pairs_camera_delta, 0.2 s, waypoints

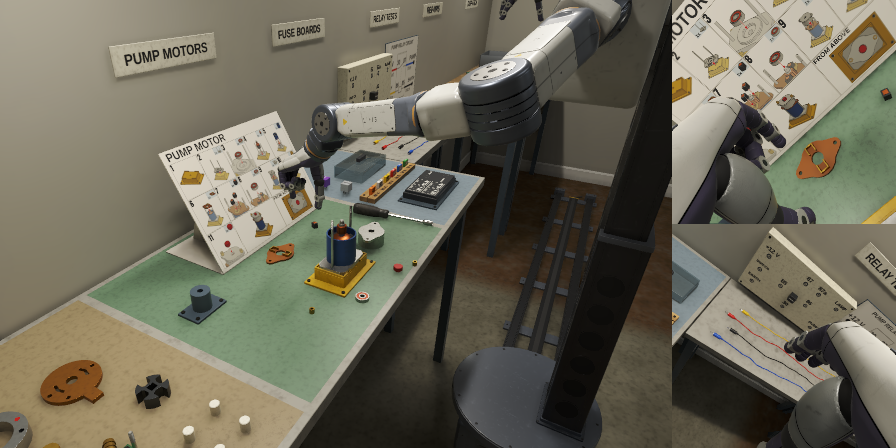R 592 -662 1461, 0 88 48, -86 -25 44, 96, tips 15 -12 123, 21 106 124, 4 106 125, -13 107 122, -28 104 102. L -70 -58 1021, 0 88 48, 76 31 -57, 42, tips 15 -7 124, 15 -85 126, 6 -44 74, -10 -40 66, -21 -39 60. Camera 608, 0 -88 -48

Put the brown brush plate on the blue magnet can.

R: position x=+1 y=+0 z=+0 rotation rx=+0.0 ry=+0.0 rz=+0.1 | L: position x=-37 y=+21 z=+33 rotation rx=+0.1 ry=-4.7 rz=-1.9 grip=-5 thumb thumb_x=+0 thumb_y=-2 thumb_z=+0 index index_x=+0 index_y=+2 index_z=+0 middle middle_x=+0 middle_y=+0 middle_z=+1 ring ring_x=+0 ring_y=+0 ring_z=+0 little little_x=+0 little_y=+0 little_z=-1
